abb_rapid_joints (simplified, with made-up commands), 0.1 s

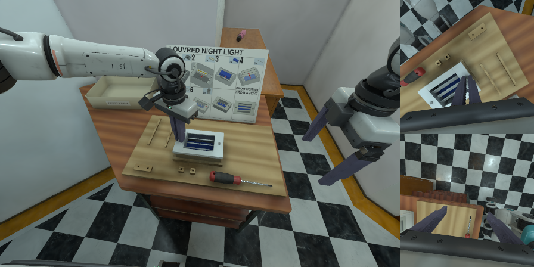R joints 120 63 -113 118 -76 87 -33, 390 -283 959, 0 0 -100, -100 8 0, 123. L joints 103 22 -111 86 -77 75 29, 501 101 880, 0 0 -100, 51 86 0, 8. Torso joints 331. Base. Head 4 48. Camera 148 5 1298, 67 4 -74, 6 -100 0
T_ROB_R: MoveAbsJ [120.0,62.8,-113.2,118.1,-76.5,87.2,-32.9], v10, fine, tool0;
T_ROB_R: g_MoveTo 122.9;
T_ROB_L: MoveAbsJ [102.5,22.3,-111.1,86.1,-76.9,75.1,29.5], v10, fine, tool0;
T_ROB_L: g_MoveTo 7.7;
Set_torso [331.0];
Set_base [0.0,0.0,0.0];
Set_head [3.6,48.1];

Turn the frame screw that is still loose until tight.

T_ROB_R: MoveAbsJ [120.0,62.8,-113.3,118.1,-76.5,87.2,-32.9], v10, fine, tool0;
T_ROB_L: MoveAbsJ [101.2,22.7,-109.2,85.9,-78.3,76.2,0.6], v80, fine, tool0;
T_ROB_L: g_MoveTo 0.0;
